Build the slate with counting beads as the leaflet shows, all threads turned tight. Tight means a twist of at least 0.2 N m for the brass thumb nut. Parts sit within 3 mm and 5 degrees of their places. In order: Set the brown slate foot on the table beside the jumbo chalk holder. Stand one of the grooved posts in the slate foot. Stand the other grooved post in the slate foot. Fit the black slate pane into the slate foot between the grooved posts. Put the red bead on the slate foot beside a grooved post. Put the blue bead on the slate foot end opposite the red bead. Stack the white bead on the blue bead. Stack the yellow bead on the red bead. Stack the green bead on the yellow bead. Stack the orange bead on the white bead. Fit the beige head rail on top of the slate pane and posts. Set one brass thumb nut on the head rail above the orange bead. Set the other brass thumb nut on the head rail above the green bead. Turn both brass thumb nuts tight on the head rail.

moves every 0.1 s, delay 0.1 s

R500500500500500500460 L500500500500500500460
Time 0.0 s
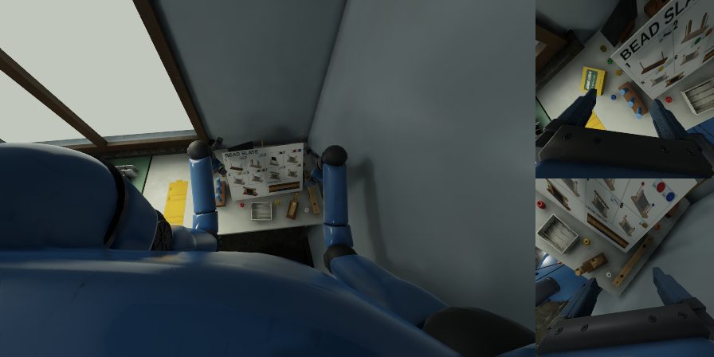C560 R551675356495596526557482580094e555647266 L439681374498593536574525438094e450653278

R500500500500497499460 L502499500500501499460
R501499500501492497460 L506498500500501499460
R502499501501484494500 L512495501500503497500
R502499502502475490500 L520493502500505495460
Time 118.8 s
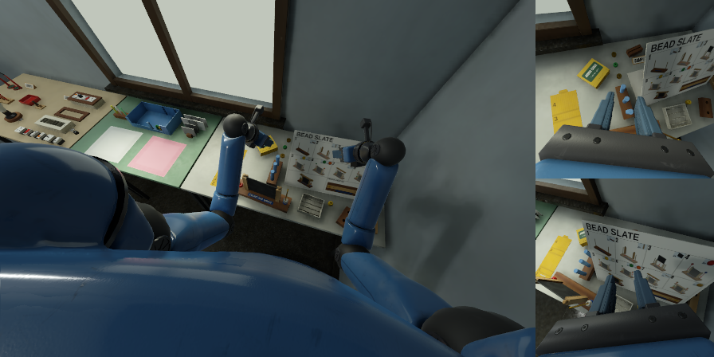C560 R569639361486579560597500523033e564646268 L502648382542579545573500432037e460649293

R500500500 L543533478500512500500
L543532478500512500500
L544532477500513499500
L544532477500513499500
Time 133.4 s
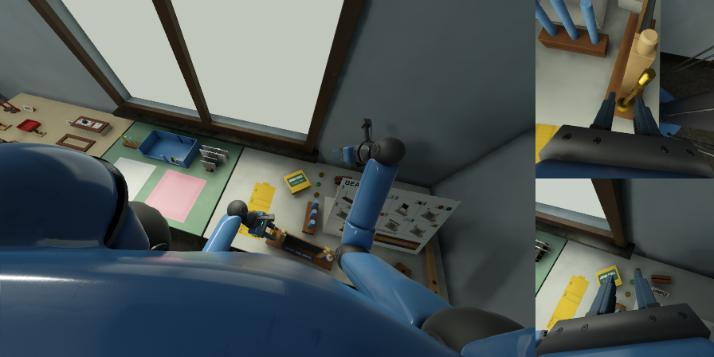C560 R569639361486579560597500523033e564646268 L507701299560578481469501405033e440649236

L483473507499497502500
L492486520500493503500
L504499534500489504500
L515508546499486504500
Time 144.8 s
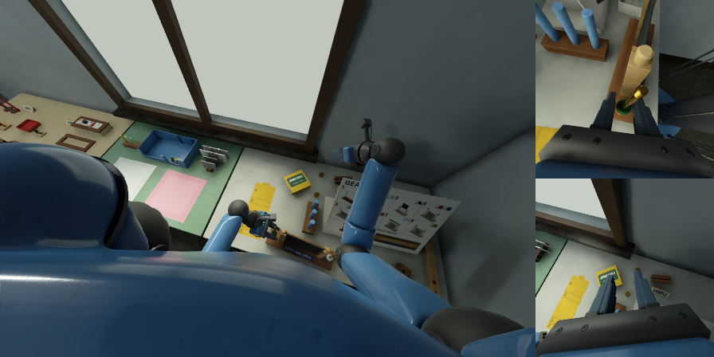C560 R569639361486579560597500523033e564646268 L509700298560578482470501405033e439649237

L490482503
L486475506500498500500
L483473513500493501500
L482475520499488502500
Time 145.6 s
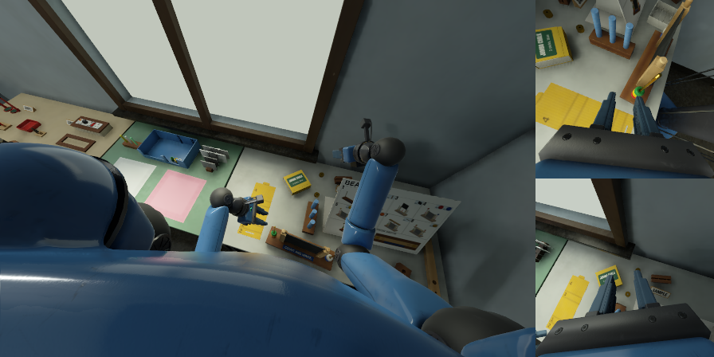C560 R569639361486579560597500523033e564646268 L497683311561580498498499400033e446649235

L480486540499470504500
L479486540499470504500
L479486540499470504500
L479486538499471504500
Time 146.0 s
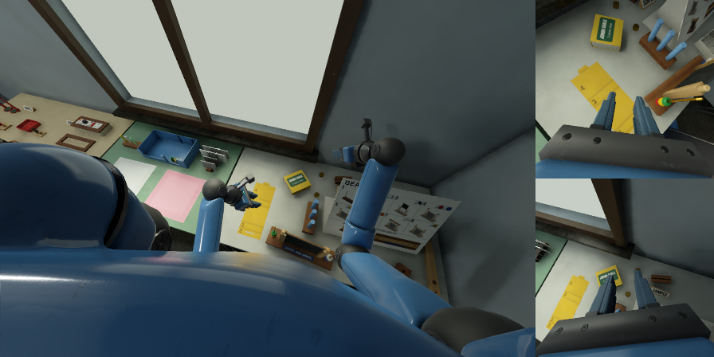C560 R569639361486579560597500523033e564646268 L488676329551583521542498409033e449651241

L480487535499473504500
L483489530499476503500
L488491521499483502500
L492494513500489501500
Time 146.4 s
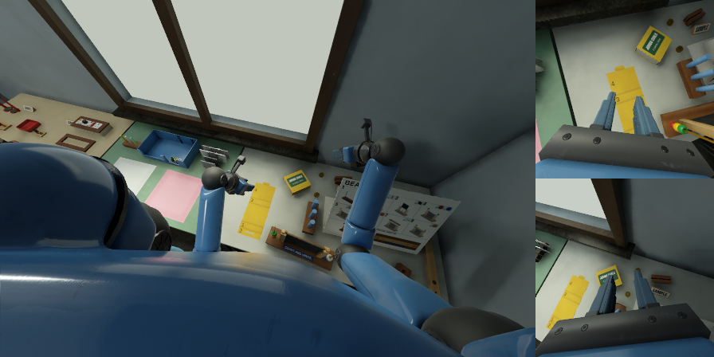C560 R569639361486579560597500523033e564646268 L479671345534586538575499434033e450653250

L496497506
hold
hold
hold
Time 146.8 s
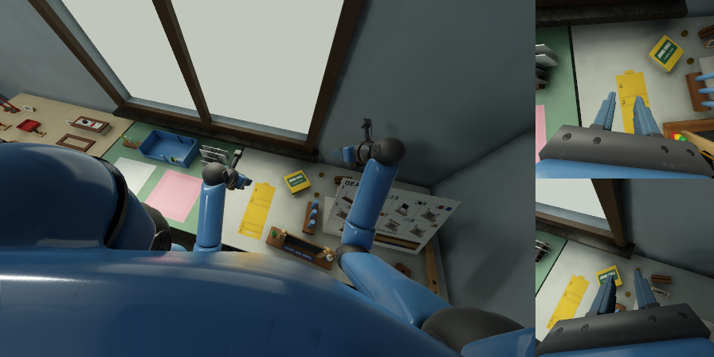C560 R569639361486579560597500523033e564646268 L477669348530586541581500441033e451653253

hold
B499495500
B496487500
B492477500
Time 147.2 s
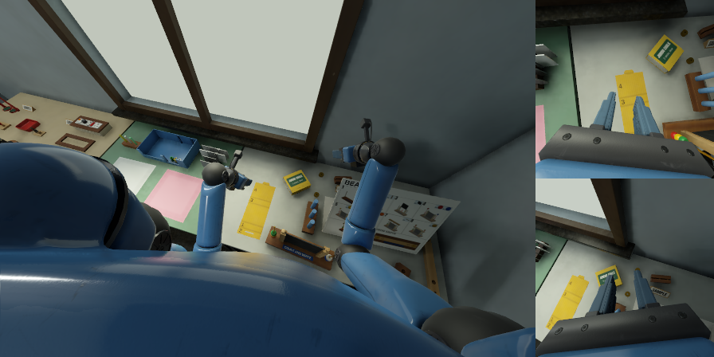C560 R570639360486579560597500523033e564646267 L478670348530586541581499441033e451653252

B489469500
B487462500
B485458500
B484455500
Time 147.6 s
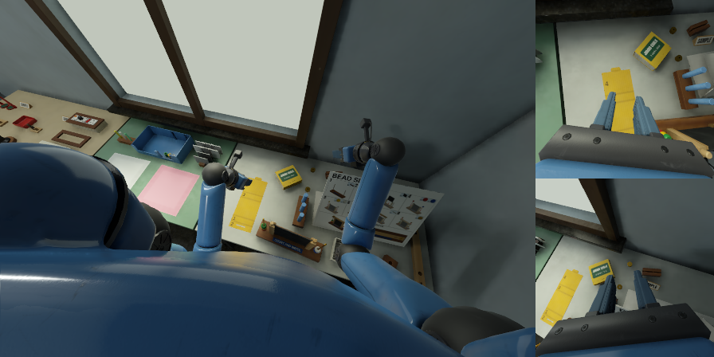C560 R569639361486579560597500523033e562646269 L477669348530586541581500441033e449653254

B485454500
B485455500
B486459499
B487463499
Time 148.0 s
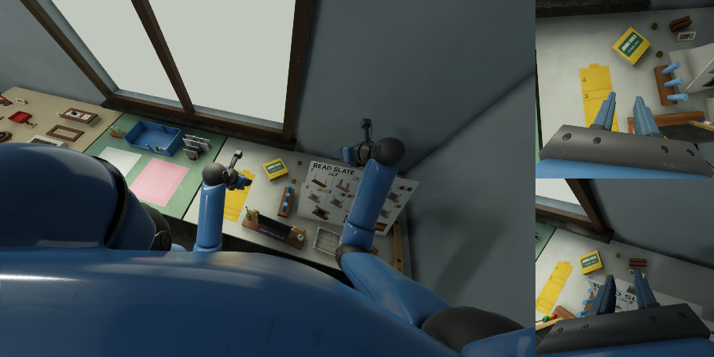C560 R569639361486579560597500523033e561646269 L477669348530586541581500441033e448653254

B489469500
B492476500
B495485500
hold
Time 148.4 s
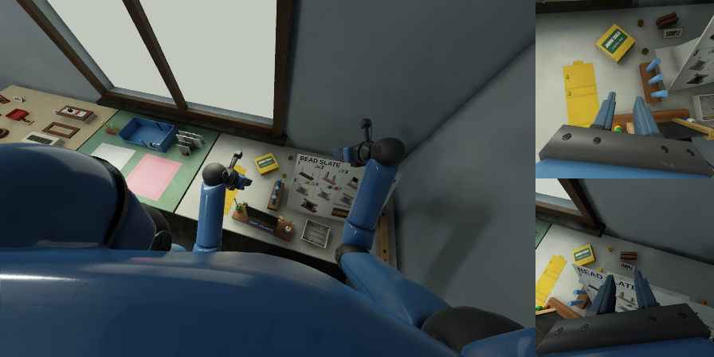C559 R569639361486578560597500523033e562646269 L477669349530586541581500441033e449653254

hold
hold
hold
hold
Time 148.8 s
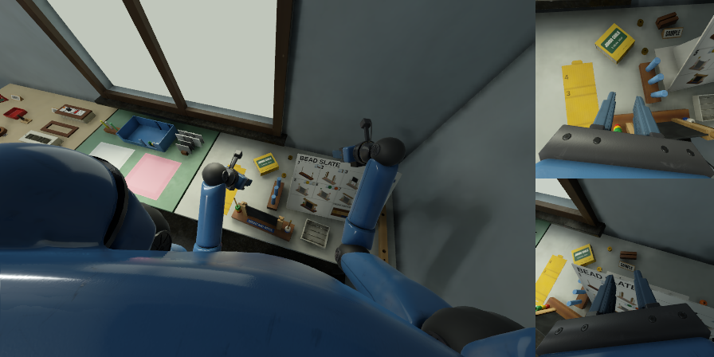C560 R570639360486579560597500523033e564646267 L478670348530586541581499441033e451653252

hold
hold
hold
hold
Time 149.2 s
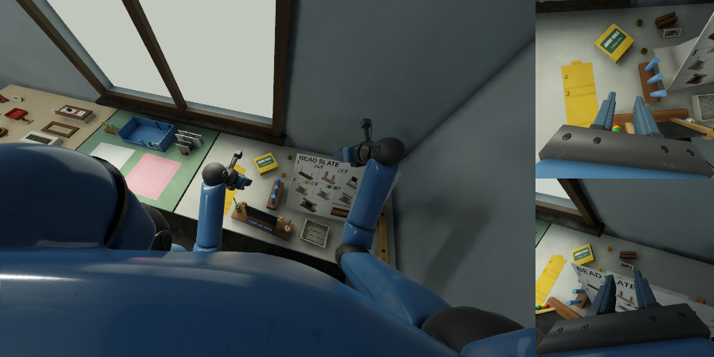C560 R569639361486579560597500523033e563646268 L477669348530586541581500441033e450653253

hold
R506500499500501500504
R515500498500502500500
R530500496499504500500
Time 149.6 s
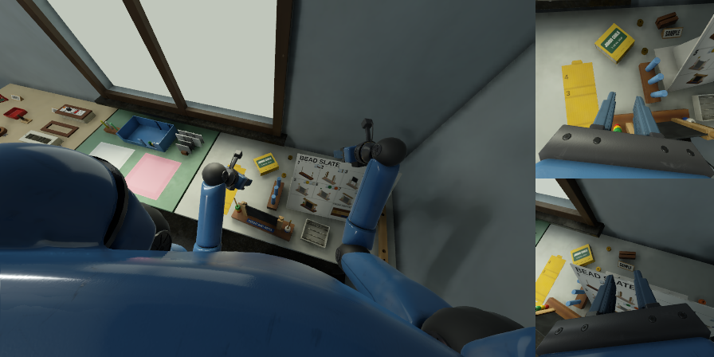C560 R571639360487579560598500522033e564646267 L477669348530586541581500441033e451653253

R544500495499506500500
R554500494498508500500
R559500494498508500500
R562500493498509500500
